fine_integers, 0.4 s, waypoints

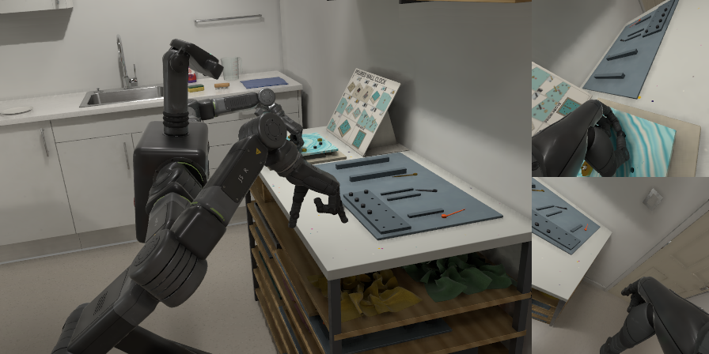R 339 -337 186, 0 0 -100, 100 0 0, 65, tips 15 -9 124, 15 99 126, 7 44 74, -10 40 66, -21 39 60. L 397 564 41, 0 0 -100, -87 49 0, 1, tips 17 -35 106, 19 -57 107, 6 -45 63, -10 -43 56, -22 -42 50. Base. Camera 181 -1267 645, 5 93 -36, 99 -9 -7
33877,-33741,18630,-22176,-22184,-29,6488,1537,-880,12406,1498,9851,12589,653,4365,7436,-964,4028,6568,-2140,3932,5959,39705,56447,4099,-15858,27097,-32,142,1736,-3473,10566,1852,-5709,10718,632,-4521,6279,-1043,-4263,5556,-2209,-4219,5038,0,0,0

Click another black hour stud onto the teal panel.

33874,-33748,18629,-22179,-22186,-30,6465,1532,-890,12430,1495,10253,12497,655,4370,7371,-967,4031,6509,-2122,3942,5961,39698,56353,3654,-15847,27096,-32,0,1861,-4107,10247,1957,-5024,10378,633,-4451,6243,-1018,-4251,5574,-2156,-4170,5118,1,-14,1
